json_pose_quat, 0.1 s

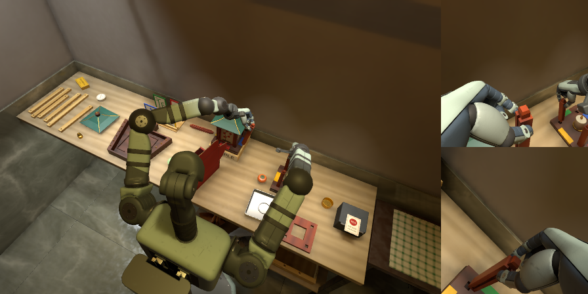R 683 -196 167, 3 10 -99, 100 2 3, 6, tips 12 26 105, 13 53 106, 5 37 60, -8 34 53. L 586 1 371, -5 -59 -81, -100 3 4, 8, tips 12 -23 105, 13 -51 105, 5 -37 60, -8 -34 52. Base. Camera -165 -197 1204, 56 25 -79, 45 -89 3
{"right": {"position": [0.683, -0.196, 0.167], "rotation": [0.025, -0.698, -0.714, -0.047], "gripper": 0.006, "thumb": [0.012, 0.026, 0.105], "index": [0.013, 0.053, 0.106], "middle": [0.005, 0.037, 0.060], "ring": [-0.008, 0.034, 0.053]}, "left": {"position": [0.586, 0.001, 0.371], "rotation": [0.237, 0.666, -0.678, 0.203], "gripper": 0.008, "thumb": [0.012, -0.023, 0.105], "index": [0.013, -0.051, 0.105], "middle": [0.005, -0.037, 0.060], "ring": [-0.008, -0.034, 0.052]}, "base": [0.000, 0.000, 0.000]}

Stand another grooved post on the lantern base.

{"right": {"position": [0.682, -0.192, 0.163], "rotation": [0.025, -0.699, -0.713, -0.047], "gripper": 0.000, "thumb": [0.013, 0.030, 0.105], "index": [0.013, 0.050, 0.106]}, "left": {"gripper": 0.000, "thumb": [0.013, -0.027, 0.104], "index": [0.014, -0.047, 0.104], "ring": [-0.009, -0.034, 0.052]}}
